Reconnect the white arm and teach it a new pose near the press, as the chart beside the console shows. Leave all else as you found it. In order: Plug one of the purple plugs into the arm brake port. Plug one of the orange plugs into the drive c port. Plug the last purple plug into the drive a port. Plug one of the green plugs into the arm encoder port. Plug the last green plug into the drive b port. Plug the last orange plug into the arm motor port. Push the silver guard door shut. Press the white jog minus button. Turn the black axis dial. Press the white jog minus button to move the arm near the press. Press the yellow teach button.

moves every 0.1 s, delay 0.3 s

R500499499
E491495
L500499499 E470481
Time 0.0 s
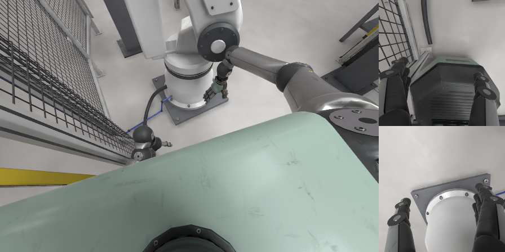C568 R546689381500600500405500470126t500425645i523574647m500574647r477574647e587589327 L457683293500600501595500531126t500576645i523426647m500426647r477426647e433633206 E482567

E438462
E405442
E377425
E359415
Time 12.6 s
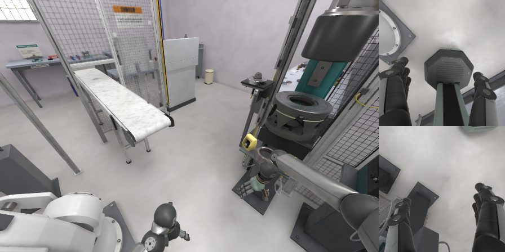C537 R595698348500600500400500506126t500425645i523574647m500574647r477574647e615599283 L480691298500600501600500495126t500576645i523426647m500426647r477426647e426643226 E503537

R499478500e499480501 L500479500e502480501
R499480499e498480501 L499481500e502480500
R499483499e497481502 L499483499e502480499
R499486499e497484502 L499486499e502482499
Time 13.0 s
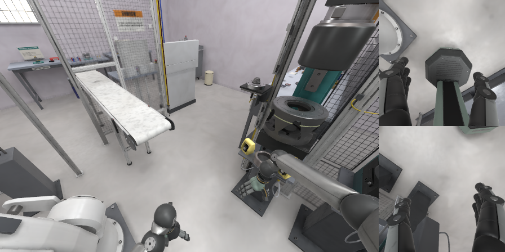C537 R596698348500600500400500506126t500425645i523574647m500574647r477574647e615599283 L481691298500600501600500495126t500576645i523426647m500426647r477426647e426644226 E503537

R499488499e498488501 L500489499e502487500
R500492499e499493501 L500493499e502493500
R500495499 Le501498501
L499498500
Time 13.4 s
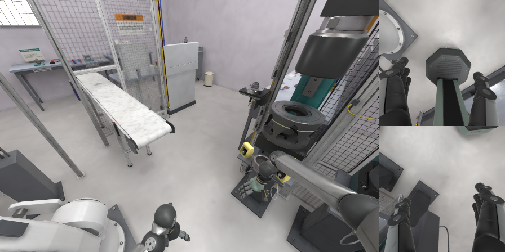C537 R595699348500600500400500506126t500425645i523574647m500574647r477574647e615599284 L480693298500600501600500495126t500576645i523426647m500426647r477426647e427643226 E503537

hold
hold
hold
R499496499 L499496499
R499491499e498492501 L499491499e501492500
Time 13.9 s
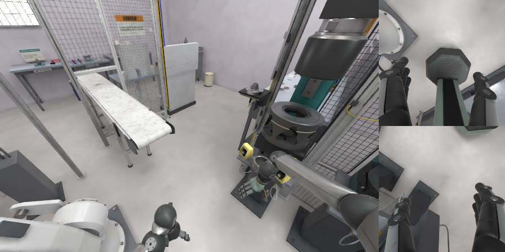C537 R596699348500600500400500506126t500425645i523574647m500574647r477574647e615598283 L480693298500600501600500495126t500576645i523426647m500426647r477426647e427642226 E503537

R499483500e498484502 L499484499e502483500
R499477499e498479501 L499478499e501479501
R499473499e500478501 L500473499e500479502
R499473499e500477501 L500474499e500480502
R499476500e499478501 L499477499e501480501
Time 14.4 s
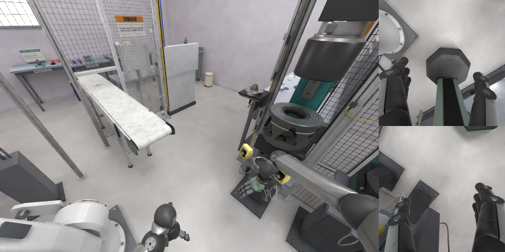C537 R596699348500600500400500506126t500425645i523574647m500574647r477574647e615598283 L480692298500600501600500495126t500576645i523426647m500426647r477426647e426642225 E503537

R499480499e498480501 L498480499e501480501
R499480499e498480501 L499480499e502480500
R499478499e499480501 L499479499e502480501
R499478499e499480501 L499480499e502480501
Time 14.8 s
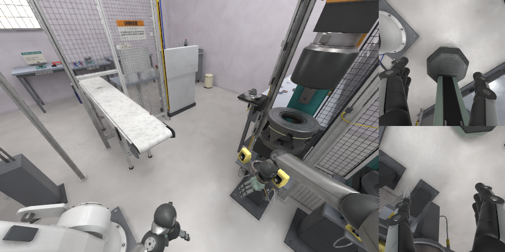C537 R595697348500600500400500505126t500425645i523574647m500574647r477574647e615598283 L481691298500600501600500495126t500576645i523426647m500426647r477426647e426642226 E503537

R500480498e498481501 L499481499e502480501
R499479499e498480501 L500479499e502480501
R499479499e498480502 L500480500e502480501
R499484499e496482502 L499485500e503480499
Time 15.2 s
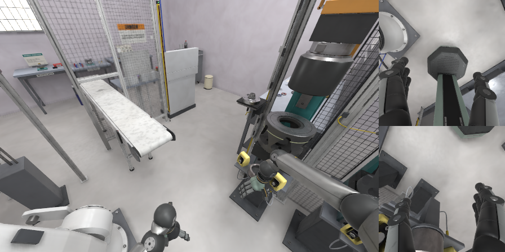C537 R595697348500600500400500506126t500425645i523574647m500574647r477574647e615598283 L480691298500600501600500495126t500576645i523426647m500426647r477426647e426642226 E503537

R499492499e496489502 L499492499e503487499
hold
hold
hold
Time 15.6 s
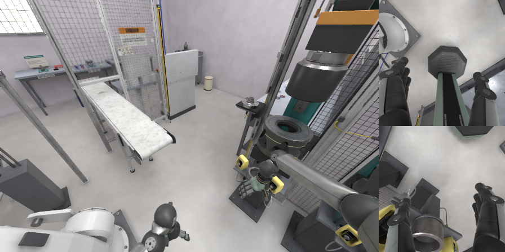C537 R596699348500600500400500506126t500425645i523574647m500574647r477574647e615598283 L480692298500600501600500495126t500576645i523426647m500426647r477426647e426642226 E503537

hold
hold
Ri500504499r500504499
Ri500512494r500512494
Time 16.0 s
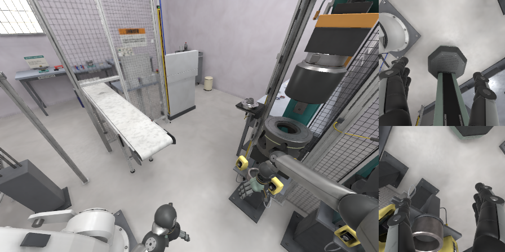C537 R595699348500600500400500506126t500425645i523574647m500574647r477574647e614599283 L481693298500600501600500495126t500576645i523426647m500426647r477426647e427642225 E503537

Ri500518490r500518490
Ri500517490r500517490
Ri500514491r500514491
Ri500511492r500511492
Ri500509493r500509493
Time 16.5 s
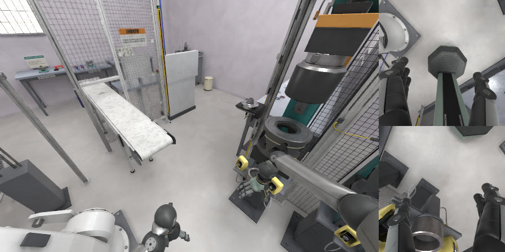C537 R595699348500600500400500506126t500425645i523587640m500574647r477587640e614599283 L481693298500600501600500495126t500576645i523426647m500426647r477426647e427642225 E503537

hold
Rt500501500m500499500 Lt500499500i500501500m500501500r500501500
Rt500505500m500496500 L496495502501500500500t500495500i500505500m500505500r500505500
Rt500508500m500492500 L493490505502500500500t500492500i500508500m500508500r500508500
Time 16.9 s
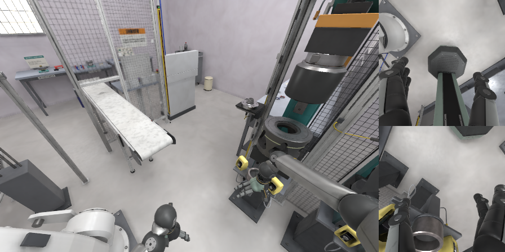C537 R595699348500600500400500506126t500424645i523601630m500574647r477601630e614599283 L481693298500600501600500495126t500576645i523426647m500426647r477426647e427642225 E503537

Rt500510500m500490500 L487481510504500500500t500490500i500510500m500510500r500510500
Rt500510500m500490500 L482473514506500499500t500490500i500510500m500510500r500510500
Rt500509500m500490500 L477466518508500499500t500491500i500510500m500510500r500510500
Rt500507499m500490499 L476464519508500500500t500493500i500510500m500510500r500510500
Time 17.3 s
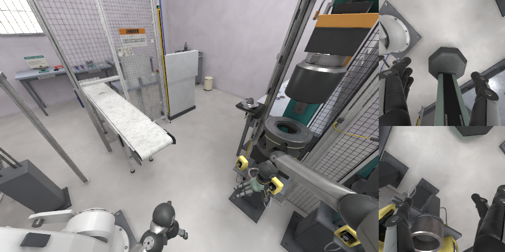C537 R595699348500600500400500506119t500430645i523603629m500567647r477603629e614599283 L479690299500600503600500495119t500570645i523433647m500433647r477433647e426642226 E503537

Rt500506499m500489499 L476463520508500500500t500494500i500511500m500511500r500511500
Rt500506500m500489500 L475462520508500500500t500494500i500511500m500511500r500511500
Rt500507500m500489500 L475463520509501500500t500493500i500511500m500511500r500511500
Rt500508500m500489500 L475462520509500500500t500492499i500511500m500511500r500511500
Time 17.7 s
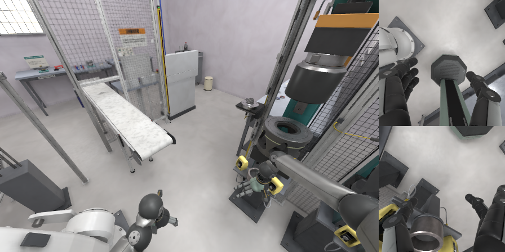C537 R595699348500600500400500506096t500440645i523603629m500554647r477603629e615599284 L469675308501599514600500495097t500560646i523445647m500445647r477445647e420641227 E503537

Rt500509500m500489500 L477465519508500500500t500491499i500512500m500512500r500512500
Rt500509500m500488500 L479467518507500500500t500491500i500512500m500512500r500512500
Rt500509500m500488500 L484475513505500500500t500490500i500512500m500512500r500512500
Rt500509500m500488500 L489483509504500500500t500490500i500512500m500512500r500512500
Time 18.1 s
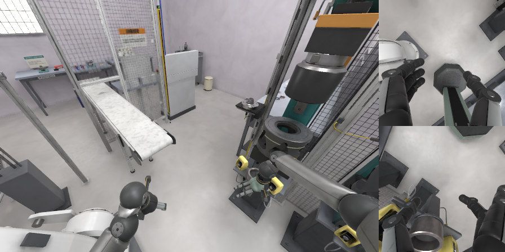C537 R595699348500600500400500506076t500448645i523603629m500541646r477603629e615599283 L459659317501596527600500495076t500552645i523458647m500458647r477458647e418641230 E503537

Rt500509500m500490500 L494491504t500490500i500507500m500507500r500507500
Rt500509500m500495500 L497497500501500500500t500490500i500506500m500506500r500506500
Rt500510500m500496500 L499499499t500489500i500504500m500504500r500504500
Rt500511500m500498500 Lt500488500
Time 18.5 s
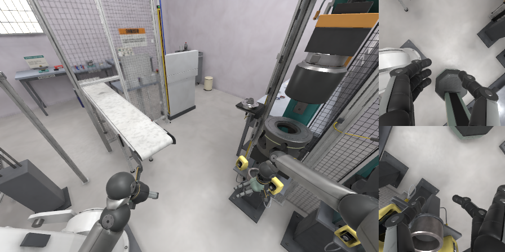C537 R595699348500600500400500506053t500457645i523603629m500528647r477603629e615599283 L453649323502594534600500494052t500542645i523472647m500472647r477472647e418641234 E503537

Rt500512499 Lt500497499
Rt500505499i500499501m500491498r500499501 Lt500490497i500506498m500506498r500506498
Rt500501500i500499500m500499500r500499500 Lt500497500i500501500m500501500r500501500
R499498498t500502500m500501500 L499499498t500496500i500499500m500499500r500499500
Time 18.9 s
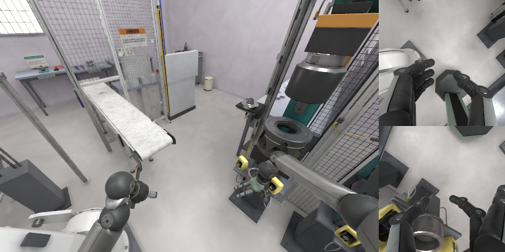C537 R596699348500600500400500506037t500468645i523603629m500523646r477603629e615599283 L453649323502594534600500494036t500530645i523477647m500477647r477477647e418641234 E503537

Rt500505499m500497499 Li500499500m500499500r500499500
Rt500513496i500499500m500483493r500499500 Lt500490498i500505499m500505499r500505499
Rt500501500i500504496m500502501r500504496 L499500499t500499500i500499500m500499500r500499500
Rt500500501 Lt500500501
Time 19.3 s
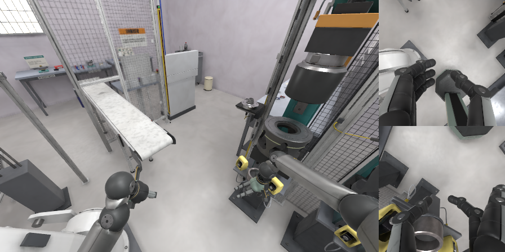C537 R595699348500600500400500506030t500472645i523599632m500521646r477599632e615599283 L453649323502594534600500494030t500526644i523479646m500479646r477479646e418641234 E503537

R498499499t500497502
R494500501501498500500
R485501506504495500500m500502500
R473502511507492500500e492511499
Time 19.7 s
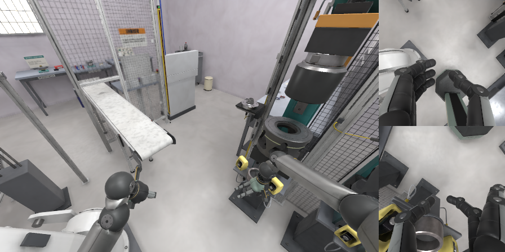C537 R595699348500600500400500506025t500477644i523597634m500519646r477597634e615599283 L452649323502594534600500495027t500523645i523479646m500479646r477479646e418641234 E503537

R461502515509489500500e488518497
R450501518512486499500e485522496
R442496520515485499500e483524494
R435490520517486499500e481527491
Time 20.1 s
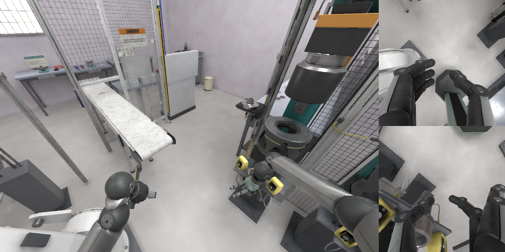C537 R587700352500600507400500496028t500476645i523598633m500522647r477598633e613601283 L452649323502594534600500495029t500524645i523478646m500478646r477478646e418641234 E503537

R432482519519488499500e478530487
R434472517519491498500e476533483
R444464512518495497500e474533479
R456459504515500496500e472533474
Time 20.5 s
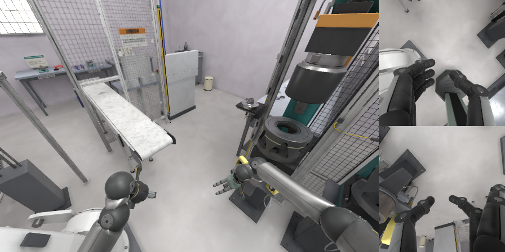C537 R561697362497596529403505476028t500476645i523598633m500522647r477598633e606611280 L453649323502594534600500495029t500524645i523478646m500478646r477478646e418641234 E503537

R471455496512505497500e471532470
R485453486508510498500e469532465
R498456475502515500500e466530462
R506461465497518504500e464525461
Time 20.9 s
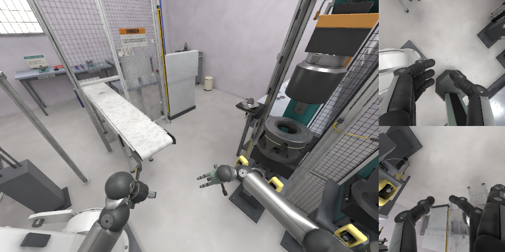C537 R539682366500586550405515473028t500476645i523598633m500522647r477598633e595625271 L453649323502594534600500494029t500524645i523478646m500478646r477478646e419641234 E503537

R510467457494520510500e464520459 L500499499
R511472453493522514500e463516459
R510476451492523517500e462511460
R510480453493523519500e463507463
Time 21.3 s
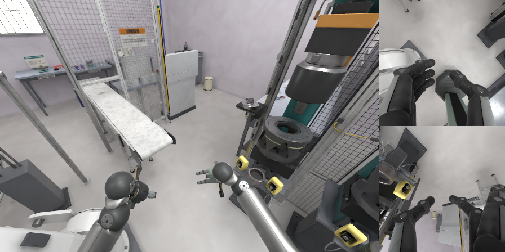C537 R539663355508587549401512495028t500476645i523598633m500522647r477598633e579639255 L453649323502594534600500494029t500524645i523478646m500478646r477478646e419641234 E503537

R511483455493523519500e465503465
R511487459494521517500e470500471
R510490465495518514500e475498476
R509493470495516511500e480497480
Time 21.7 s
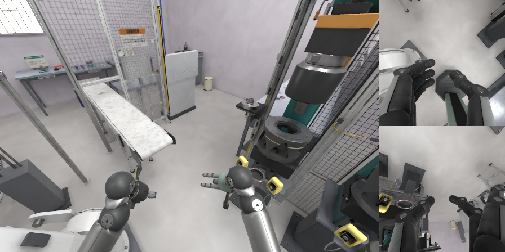C537 R543654334497592538405485528028t500476645i523598633m500522647r477598633e561644236 L453649323502594534600500495029t500524645i523478646m500478646r477478646e419641235 E503537

R507495477496512508500e486497486
R505496484497508505500
R503498491
R501499497499501501500
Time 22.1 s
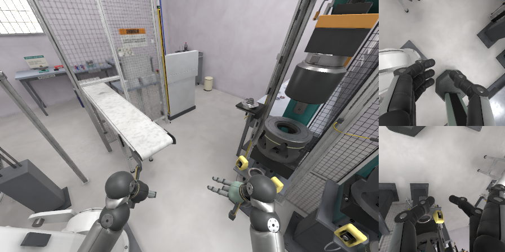C537 R547651320487594533420471552028t500476645i523598633m500522647r477598633e549644224 L453649323502594534600500495029t500524645i523478646m500478646r477478646e419641235 E503537

hold
R500499500500500500500
hold
hold
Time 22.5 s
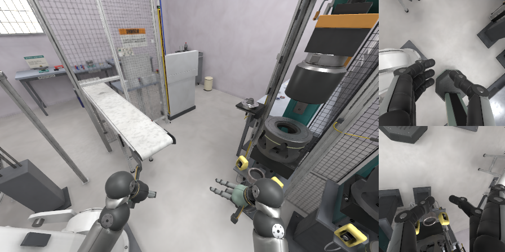C537 R548650316485594532424469557028t500476645i523598633m500522647r477598633e546643222 L453649323502594534600500495029t500524645i523478646m500478646r477478646e419641235 E503537

Re510501500
Re514502500
hold
hold
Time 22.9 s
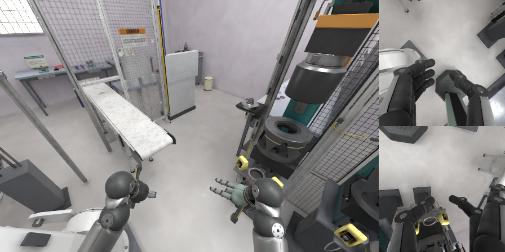C537 R548650317485594532424469557028t500476645i523598633m500522647r477598633e546643222 L453649323502594534600500495029t500524645i523478646m500478646r477478646e419641235 E503537

hold
hold
B502500500
B505500500
R501500499 B508500500
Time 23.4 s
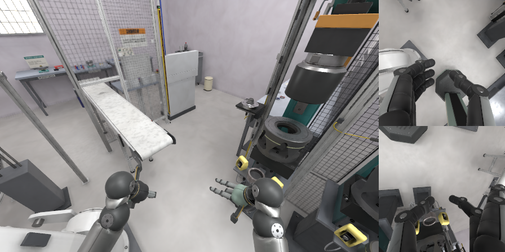C537 R548650317486594532424469557028t500476645i523598633m500522647r477598633e550644222 L453649323502594534600500495029t500524645i523478646m500478646r477478646e419641235 E503537

B511500500
B513500500
B516500500
B519500499
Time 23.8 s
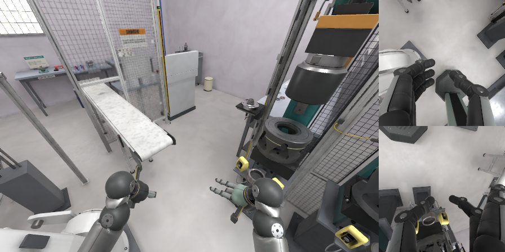C537 R548650317486594532424469557028t500476645i523598633m500522647r477598633e550644222 L453649324502594534600500495029t500524645i523478646m500478646r477478646e419641235 E503537

B522500499
B525500500
B528500500
B531500499
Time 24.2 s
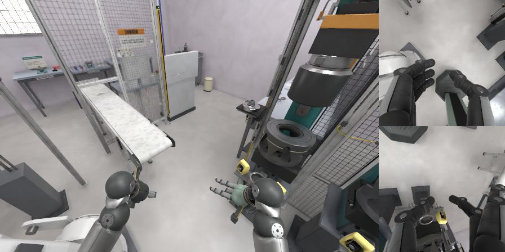C537 R548650317486594532424469557028t500476645i523598633m500522647r477598633e550644221 L453649324502594534600500495029t500524645i523478646m500478646r477478646e419641234 E503537

B533500499
B536500500
B538500500
B540500499
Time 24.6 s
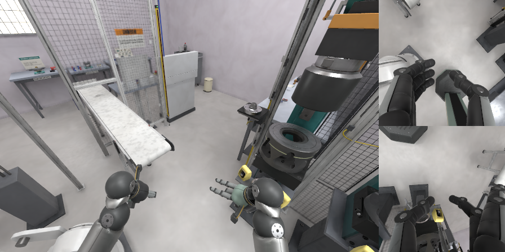C537 R548650317486594532424469557028t500476645i523598633m500522647r477598633e550644220 L453649323502594534600500495029t500524645i523478646m500478646r477478646e419641233 E503537

B543500499
B546501499
B548501500
B549500500
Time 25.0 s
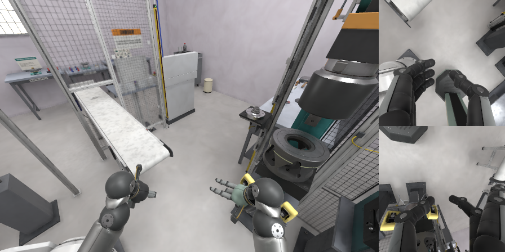C537 R548650317486594532424469557028t500476645i523598633m500522647r477598633e550644220 L453649323502594534600500495029t500524645i523478646m500478646r477478646e419641233 E503537

B551500499
B553500499
B556500499
B557500499
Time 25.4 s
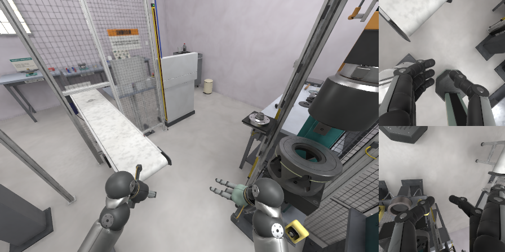C537 R548650316486594532424469557028t500476645i523598633m500522647r477598633e550643219 L453649323502594534600500494029t500524645i523478646m500478646r477478646e419641232 E503537

B559500499
B561500499
B562500499
B563500499
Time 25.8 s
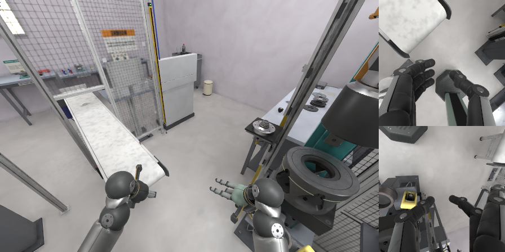C537 R548650317486594532424469557028t500476645i523598633m500522647r477598633e550644219 L453649323502594534600500495029t500524645i523478646m500478646r477478646e419641232 E503537

B564500499
B566500499
B567500499
B568500499
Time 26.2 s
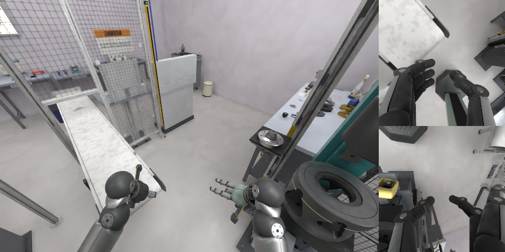C537 R548650316486594532424469557028t500476645i523598633m500522647r477598633e550643218 L453649323502594534600500495029t500524645i523478646m500478646r477478646e419641231 E503537

B567501499
B569501499
B569500499
B571500499
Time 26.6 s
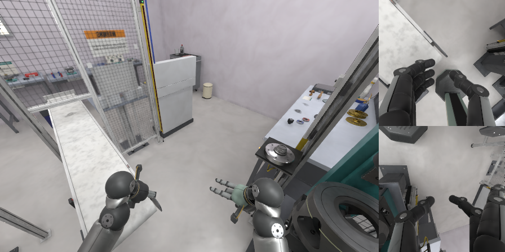C537 R548650316486594532424469557028t500476645i523598633m500522647r477598633e550643218 L453649323502594534600500495029t500524645i523478646m500478646r477478646e419641231 E503537

B570500499
B570500499
B570500499
B571500499
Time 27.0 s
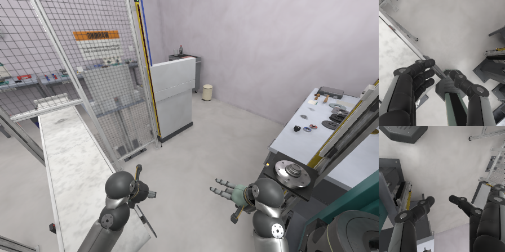C537 R548650317486594532424469557028t500476645i523598633m500522647r477598633e550644218 L453649323502594534600500494029t500524645i523478646m500478646r477478646e419641231 E503537

B571500499
B569500499
B568500499
B568500499
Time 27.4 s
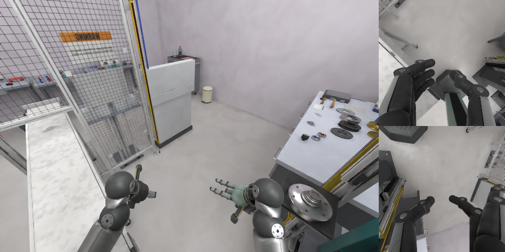C537 R548650317486594532424469557028t500476645i523598633m500522647r477598633e550644218 L453649323502594534600500494029t500524645i523478646m500478646r477478646e419641231 E503537

B567500499
B567500499
B566501499
B564501499
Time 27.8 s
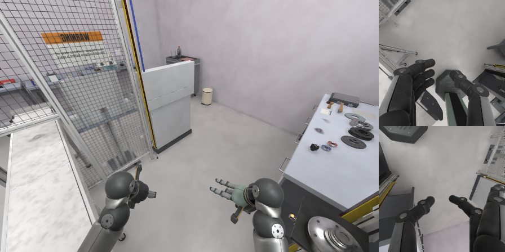C537 R548650316486594532424469557028t500476645i523598633m500522647r477598633e550643218 L453649323502594534600500495029t500524645i523478646m500478646r477478646e419641231 E503537

B565500499
B562500499
B562500499
B561500499
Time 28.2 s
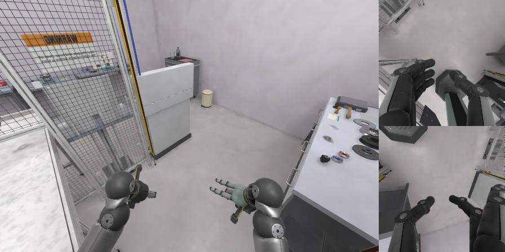C537 R548650316486594532424469557028t500476645i523598633m500522647r477598633e550643218 L453649323502594534600500495029t500524645i523478646m500478646r477478646e419641231 E503537

B558500499
B555500499
B555500499
B554500499
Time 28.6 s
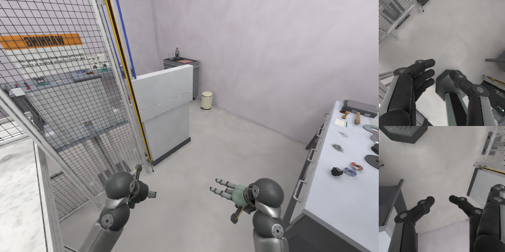C537 R548650316486594532424469557028t500476645i523598633m500522647r477598633e550643218 L453649323502594534600500495029t500524645i523478646m500478646r477478646e419641231 E503537

B551500500
B549500500
B546500499
B544500499
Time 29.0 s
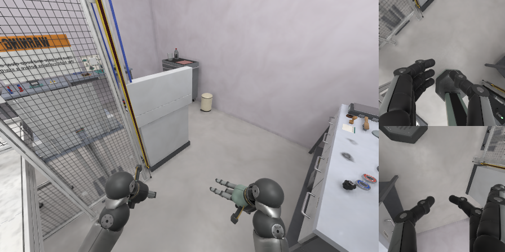C537 R548650316486594532424469557028t500476645i523598633m500522647r477598633e550643219 L453649323502594534600500494029t500524645i523478646m500478646r477478646e419641232 E503537

B542500499
B539500500
B537501500
B535501499
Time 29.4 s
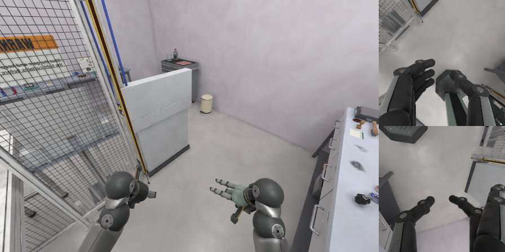C537 R548650316486594532424469557028t500476645i523598633m500522647r477598633e550643219 L453649323502594534600500495029t500524645i523478646m500478646r477478646e419641232 E503537

B532500499
B529500500
B527500500
B524500499
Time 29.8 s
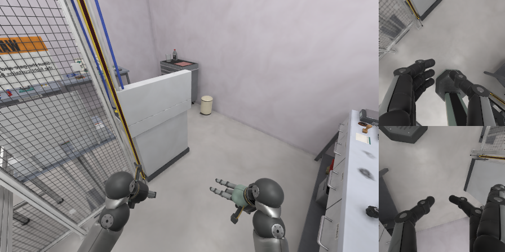C537 R548650316486594532424469557028t500476645i523598633m500522647r477598633e550643220 L453649323502594534600500495029t500524645i523478646m500478646r477478646e419641233 E503537

B521500500
B518500500
B515500500
B512500500
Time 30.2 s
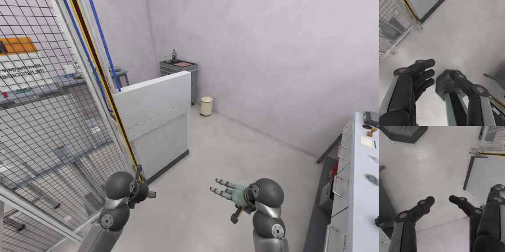C537 R548650316486594532424469557028t500476645i523598633m500522647r477598633e550643220 L453649323502594534600500495029t500524645i523478646m500478646r477478646e419641233 E503537

B509500500
B507500499
hold
hold
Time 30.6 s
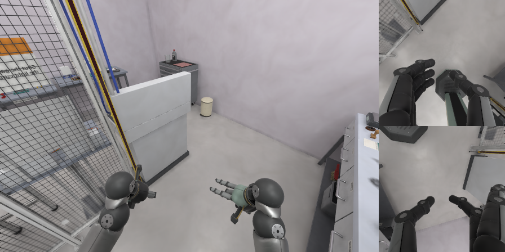C537 R548650316486594532424469557028t500476645i523598633m500522647r477598633e550643221 L453649323502594534600500495029t500524645i523478646m500478646r477478646e419641234 E503537

hold
hold
B501500500
B504499500
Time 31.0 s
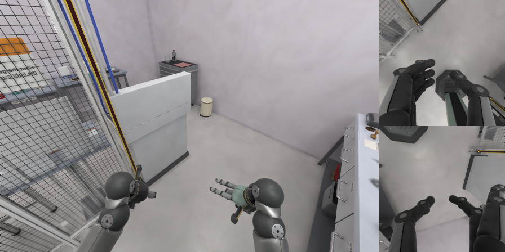C537 R548650316486594532424469557028t500476645i523598633m500522647r477598633e550643221 L453649323502594534600500495029t500524645i523478646m500478646r477478646e419641234 E503537

B507499499
B510498499
B514498499
B517497499
